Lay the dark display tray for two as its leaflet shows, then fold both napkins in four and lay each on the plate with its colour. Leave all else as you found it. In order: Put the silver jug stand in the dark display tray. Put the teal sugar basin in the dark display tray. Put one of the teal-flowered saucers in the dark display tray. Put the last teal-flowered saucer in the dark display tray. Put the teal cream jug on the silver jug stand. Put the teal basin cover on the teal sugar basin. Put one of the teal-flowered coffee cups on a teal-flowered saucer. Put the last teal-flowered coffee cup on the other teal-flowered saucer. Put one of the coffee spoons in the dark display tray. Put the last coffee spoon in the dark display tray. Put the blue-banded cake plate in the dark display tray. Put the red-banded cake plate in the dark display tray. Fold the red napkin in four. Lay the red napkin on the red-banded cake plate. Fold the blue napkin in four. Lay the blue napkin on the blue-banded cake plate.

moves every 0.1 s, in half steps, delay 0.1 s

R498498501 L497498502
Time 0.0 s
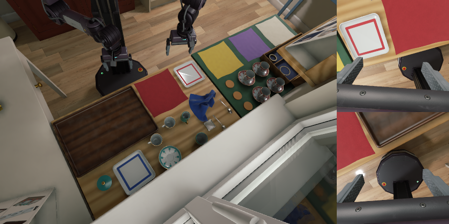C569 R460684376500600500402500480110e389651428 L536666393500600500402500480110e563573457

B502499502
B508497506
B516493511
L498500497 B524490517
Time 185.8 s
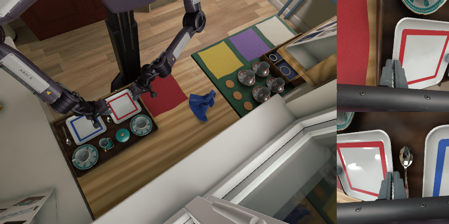C569 R447715325534591522424541449003e380601343 L479716347467592478424460449003e551640421

R500508504495500510500 L500510504506500491500
R502508503494500509500 L502508503505500490500e485492476
R502506503494500509500 L502506503505500492500
R499502503 L499502503502500496500
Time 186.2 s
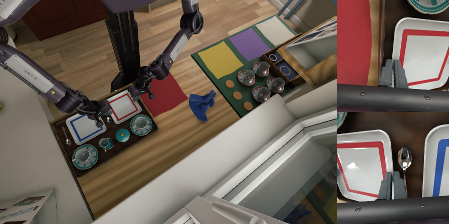C569 R447718325528594519422534448003e381602343 L480718347473594482421467448004e548639418

hold
hold
L501500502499500498510
L501500502499500498508
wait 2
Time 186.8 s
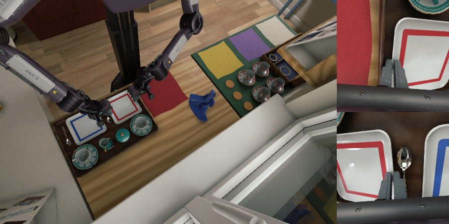C569 R447718325526595517421532447004e381603343 L480719347474595483421468448004e547639417

hold
hold
L502500503
hold
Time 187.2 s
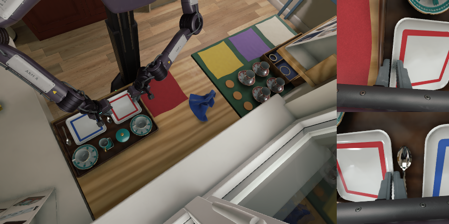C569 R447718325526595517421532447004e381603343 L480719347474595482421469448012e547639417

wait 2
L503492505
L506482506
L510472508
L511466510
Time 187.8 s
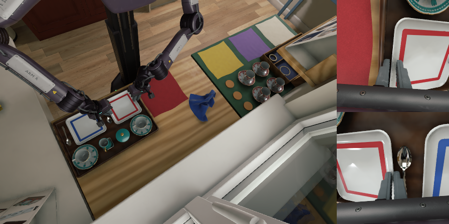C569 R447718325526595518421532448004e381603343 L480716347474595482421469447011e548639417

L511464510
L510464508
L509470506
R501500502 L506478506
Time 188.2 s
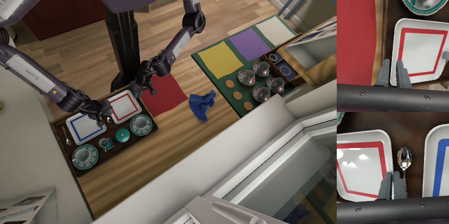C569 R447718325526595517421531447004e381603343 L482709349474595482421469448012e550639419

L502488503
hold
hold
hold
R503498505
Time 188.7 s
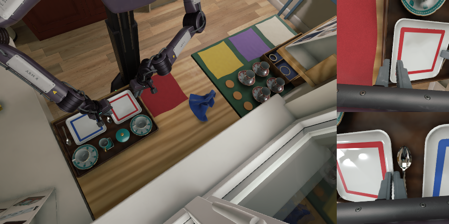C569 R447719325526595518421532448004e381603342 L483707349474595483421469447012e551639419

R506498506
R506498506
R506498506
hold
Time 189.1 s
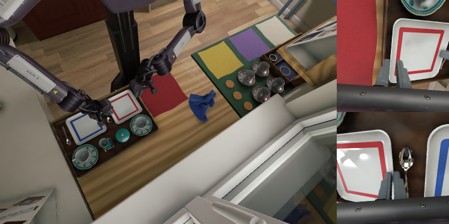C569 R448718326526595518421532447004e381603342 L483707349474595483421469447012e551639419

hold
hold
R502500503498500501510
R502500503498500501508
hold
